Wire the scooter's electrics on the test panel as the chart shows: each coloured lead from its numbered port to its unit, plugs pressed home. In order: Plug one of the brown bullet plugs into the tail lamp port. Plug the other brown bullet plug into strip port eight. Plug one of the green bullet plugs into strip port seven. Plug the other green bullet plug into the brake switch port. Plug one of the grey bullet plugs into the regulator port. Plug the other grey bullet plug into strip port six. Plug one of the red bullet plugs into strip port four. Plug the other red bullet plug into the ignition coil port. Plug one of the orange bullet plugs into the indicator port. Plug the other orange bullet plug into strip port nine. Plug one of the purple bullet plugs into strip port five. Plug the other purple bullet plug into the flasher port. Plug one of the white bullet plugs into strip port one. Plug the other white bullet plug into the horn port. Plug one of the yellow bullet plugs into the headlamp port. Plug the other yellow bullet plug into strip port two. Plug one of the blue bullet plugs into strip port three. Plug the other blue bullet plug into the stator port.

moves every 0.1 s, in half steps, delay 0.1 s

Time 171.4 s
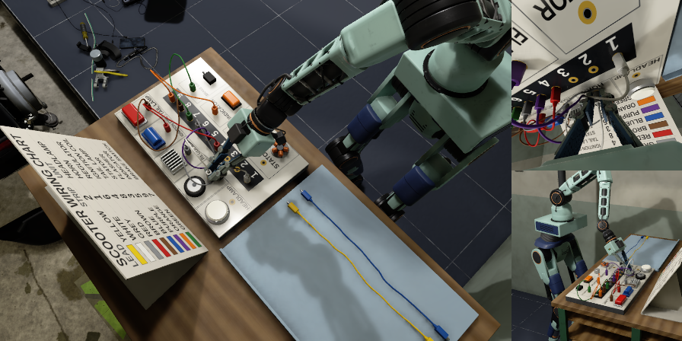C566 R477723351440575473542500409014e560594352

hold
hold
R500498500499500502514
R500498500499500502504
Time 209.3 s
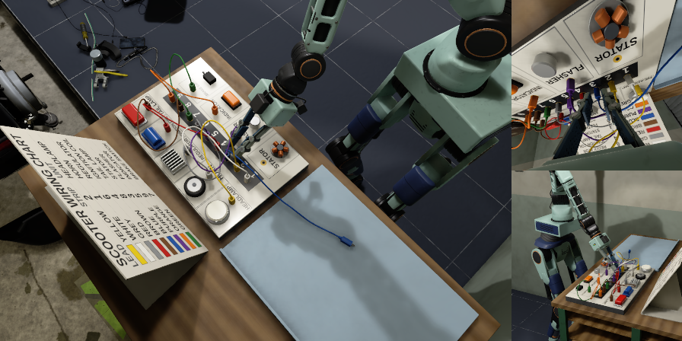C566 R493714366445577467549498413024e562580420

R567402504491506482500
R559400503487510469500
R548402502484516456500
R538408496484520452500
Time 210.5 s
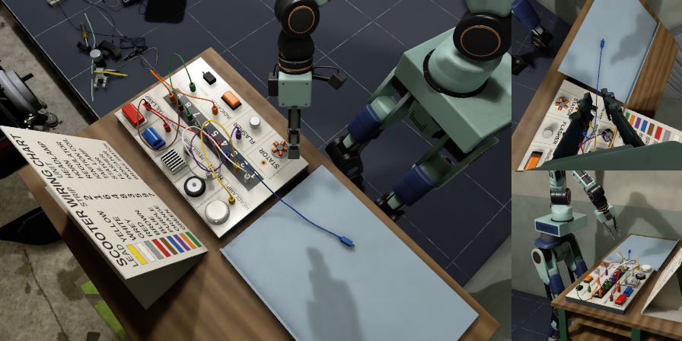C566 R526690344513589457482459410024e568573414

R550558418503522445500
R549562419504522446500
R544566426506520447500
R542572434507518450500
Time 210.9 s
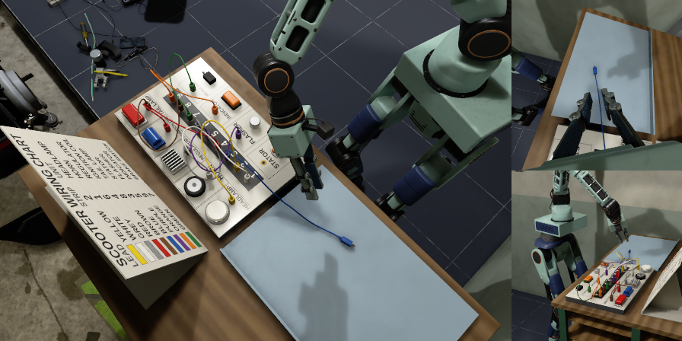C566 R536702328539581455457473414024e553585407

R535580444508516453500e424610460
R525570459506512465500e444594470
R516552472506508479500e467566477
R508528484503504490500e487532487
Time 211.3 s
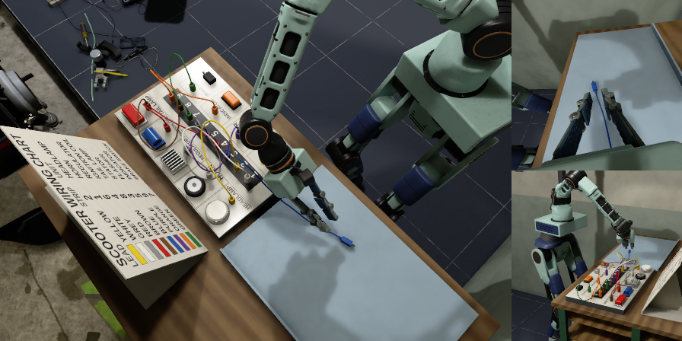C566 R544718316560566454442497419024e537608398

Re496510496
hold
hold
R503500499
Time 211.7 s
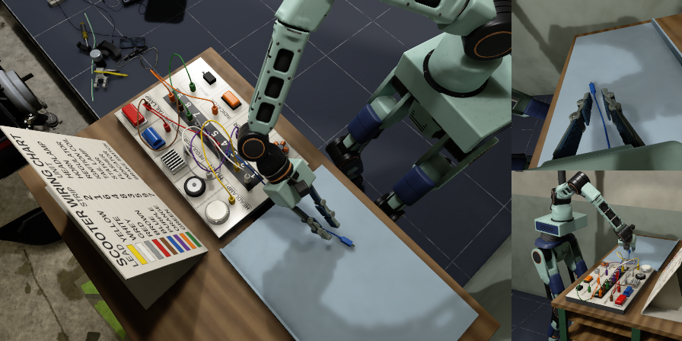C566 R545721314562564454440500420024e535612396

R512504495499498502500
R523508489499494502500
R537514485500492500500
R544518484500490500500
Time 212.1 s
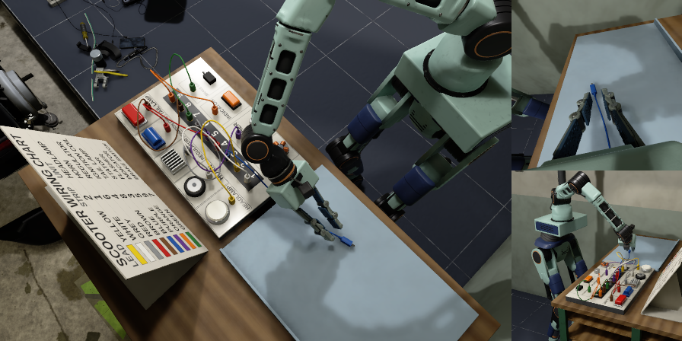C566 R547722313562564455442499419024e535612395

R533522487500492500500
R521522490
R510520494
R504516497
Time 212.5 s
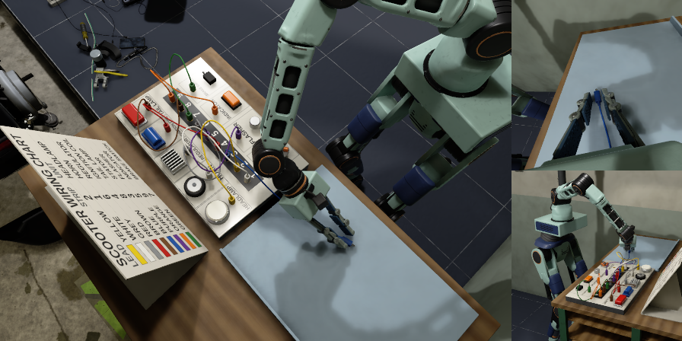C566 R555727310565564458446500416024e534615391

hold
hold
R500506500500500500490
R500506500500500500490
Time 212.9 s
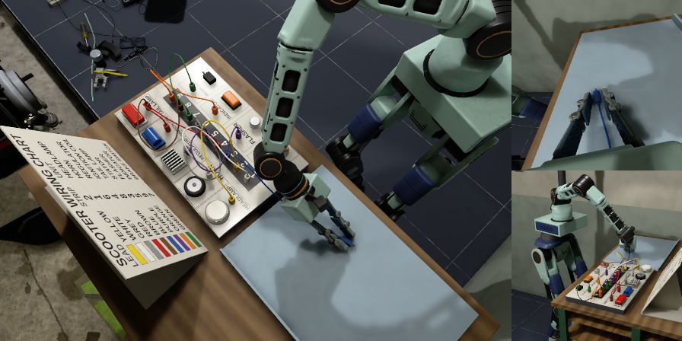C566 R555728310565563458446500416024e533616390

R500506500501500503490
R498504499501500503483
R498504499
hold
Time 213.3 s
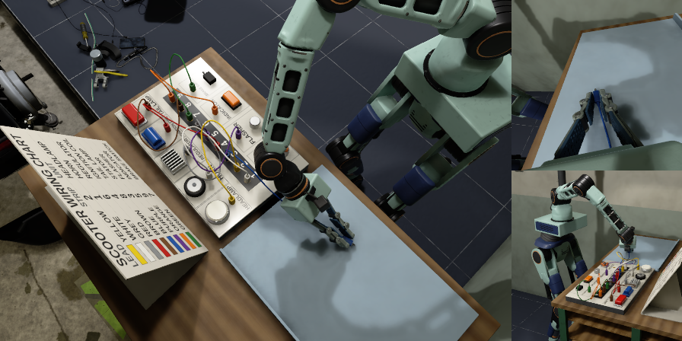C566 R555728310565564459447500415014e533616390

hold
hold
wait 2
R498490499498500504500
R497472501496498509500
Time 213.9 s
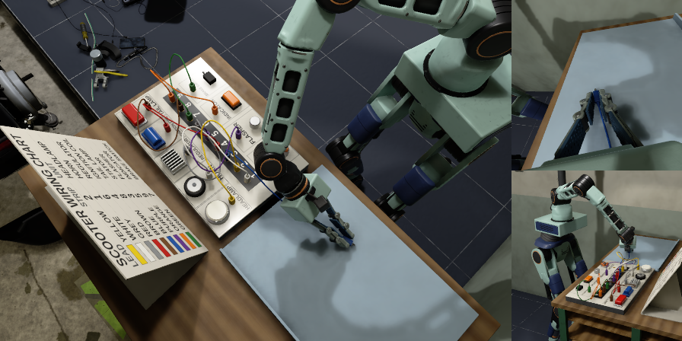C566 R555728310565564459447500415013e533616390

R493446510490492520500
R483428521485488530500
R471424532481482538500e547414557
R462426541480478544500e554420563
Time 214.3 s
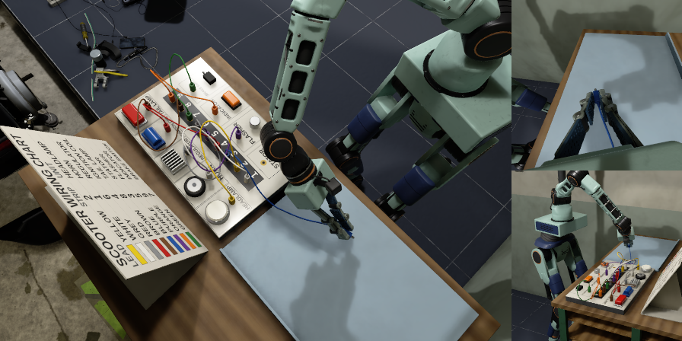C566 R551714314553573456456479412013e541599399

R454426548481476547500
R454428551481476547500
R457436550484476546500
R454440553488476547500
